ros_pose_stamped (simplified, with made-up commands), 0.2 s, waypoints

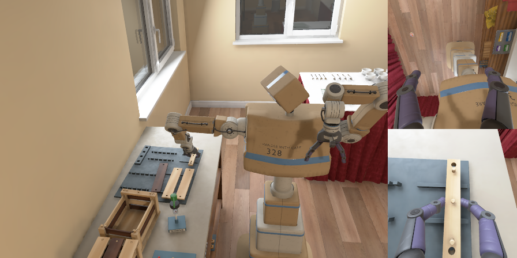R -287 -550 36, -58 3 -82, 5 100 0, 23, tips 0 -19 145, 0 20 146. L 250 132 439, 0 0 -100, 0 -100 0, 126, tips 0 75 146, 0 -74 147. Base. Camera 1436 -178 1271, -85 -17 -50, -17 98 -6
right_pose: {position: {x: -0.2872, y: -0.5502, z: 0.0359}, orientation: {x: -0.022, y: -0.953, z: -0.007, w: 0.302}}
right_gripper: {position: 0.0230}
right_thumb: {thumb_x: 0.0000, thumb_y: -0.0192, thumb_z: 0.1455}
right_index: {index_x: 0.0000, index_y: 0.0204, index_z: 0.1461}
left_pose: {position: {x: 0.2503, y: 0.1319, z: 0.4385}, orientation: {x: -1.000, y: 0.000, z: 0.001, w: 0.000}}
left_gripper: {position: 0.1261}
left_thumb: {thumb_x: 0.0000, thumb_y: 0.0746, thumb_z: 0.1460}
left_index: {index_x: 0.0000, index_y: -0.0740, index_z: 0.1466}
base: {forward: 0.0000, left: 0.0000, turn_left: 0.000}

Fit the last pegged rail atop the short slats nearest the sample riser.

right_pose: {position: {x: -0.2873, y: -0.5508, z: 0.0524}, orientation: {x: -0.022, y: -0.953, z: -0.008, w: 0.302}}
right_gripper: {position: 0.0094}
right_thumb: {thumb_x: 0.0000, thumb_y: 0.0084, thumb_z: 0.1315}
right_index: {index_x: 0.0000, index_y: -0.0208, index_z: 0.1230}
left_pose: {position: {x: 0.2499, y: 0.1318, z: 0.4386}, orientation: {x: -1.000, y: 0.000, z: 0.001, w: 0.000}}
base: {forward: -0.0006, left: 0.0001, turn_left: 0.000}
